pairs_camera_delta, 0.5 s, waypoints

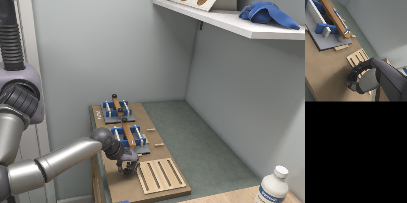R -92 251 876, -9 89 45, 88 -15 46, 20, tips 12 22 104, 21 55 105, 5 55 105, -8 35 48. Base. Camera 679, 9 -89 -45

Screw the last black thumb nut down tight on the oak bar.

position x=+12 y=-102 z=+30 rotation rx=+0.3 ry=-5.6 rz=-2.9 grip=-14 thumb thumb_x=+2 thumb_y=+14 thumb_z=-4 index index_x=-2 index_y=-8 index_z=-3 middle middle_x=+0 middle_y=-6 middle_z=-2 ring ring_x=+0 ring_y=+1 ring_z=-1 | base forward=+0 left=+0 turn_left=+0.0
